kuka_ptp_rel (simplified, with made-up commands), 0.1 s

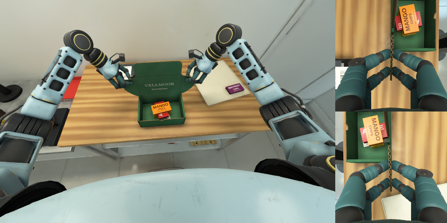R joints 49 34 -35 88 76 -98 36, 528 -152 186, 0 45 -89, 100 -1 0, 0, tips 19 -8 129, 19 5 129, -19 6 128, -19 -7 129. L joints 51 34 -39 87 78 -96 36, 530 144 186, -1 -45 -89, -100 1 0, 0, tips 19 7 129, 19 -6 128, -19 -7 128, -19 6 129. Torso joints 793. Base. Head -5 60. Camera 121 -6 616, 49 -5 -87, -9 -100 0

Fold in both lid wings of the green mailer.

R: PTP_REL {A1 -1.63, A2 1.00, A3 0.72, A4 3.10, A5 -0.88, A6 1.11, A7 4.67}
L: PTP_REL {A1 -1.62, A2 1.18, A3 0.70, A4 3.26, A5 -0.99, A6 1.24, A7 5.01}
